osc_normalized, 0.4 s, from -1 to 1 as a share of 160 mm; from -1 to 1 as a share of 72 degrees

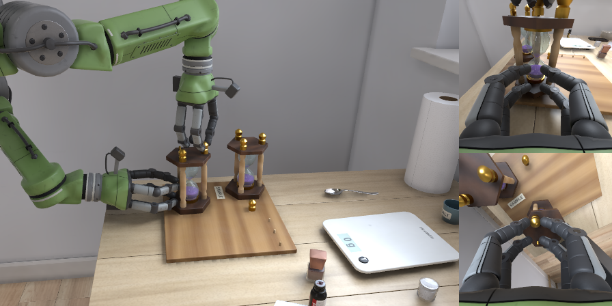R 493 100 159, 0 0 -100, -52 -86 0, 15, tips 18 -15 146, 18 15 147, -18 13 146, -18 -14 147. L 437 86 49, 98 11 -16, 11 -99 1, 13, tips 18 15 146, 18 -15 146, -18 -15 147, -18 16 146. Base. Camera 414 -733 506, 16 90 -41, 99 -16 4

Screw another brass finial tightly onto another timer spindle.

[0.000, 0.000, 0.000, 0.000, 0.000, 0.000, 0.75, 0.000, -0.027, 0.001, 0.000, 0.021, 0.001, 0.000, -0.035, 0.002, 0.000, 0.034, 0.000, 0.000, 0.000, 0.000, 0.000, 0.000, 0.000, 0.78, 0.000, 0.000, 0.000, 0.000, 0.000, 0.000, 0.000, -0.008, 0.001, 0.000, -0.006, 0.008, 0.000, 0.000, 0.000]
